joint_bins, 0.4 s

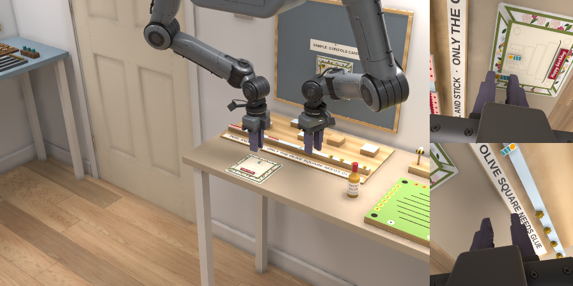R joints -2 25 -52 96 -43 -70 24, 216 -90 82, 1 0 -100, 95 -31 1, 27. L joints 1 30 -68 96 -30 -65 9, 161 93 54, 0 0 -100, -100 -1 0, 19. Torso joints 772. Base. Camera -1145 -850 963, 66 57 -48, 64 -77 -4

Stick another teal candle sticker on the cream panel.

151 135 138 112 89 150 90 74 129 130 116 128 141 129 126 42 128 128 128 128
